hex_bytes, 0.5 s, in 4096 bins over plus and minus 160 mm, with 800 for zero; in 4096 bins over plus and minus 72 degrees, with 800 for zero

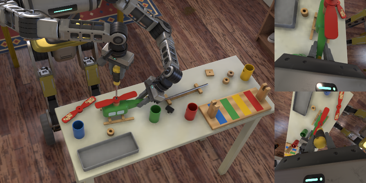R -11 1020 861, 0 100 0, -89 0 46, 33. L 91 1243 888, -62 77 -16, -25 0 97, 21. Base. Camera 1308, 5 79 61, 100 -7 0

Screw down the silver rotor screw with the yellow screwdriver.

7FF7FF7CF8007F6D07CB3800800800800800800FF2800800800
